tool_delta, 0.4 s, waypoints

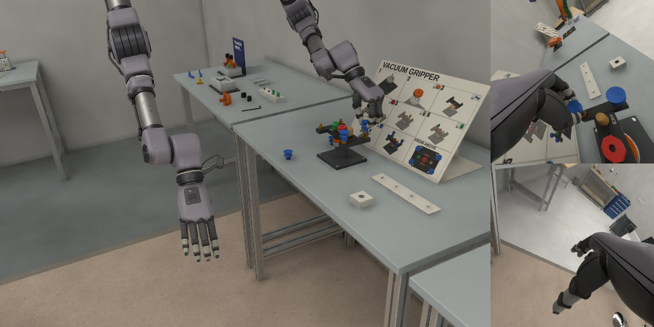R -140 597 782, 0 100 0, 23 0 -97, 96, tips 15 -12 123, 26 105 124, 5 106 125, -16 106 122, -40 102 103. L 335 493 1180, 3 100 -4, -56 5 83, 17, tips 15 -30 124, 22 -63 125, 5 -62 125, -12 -43 56, -28 -40 51. Base. Camera 640, -4 46 89, 100 8 0

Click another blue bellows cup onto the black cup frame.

R500500500500500500500 L500500505500501500485t502489497i500506499m500505498r500500500l500501501 B501500500
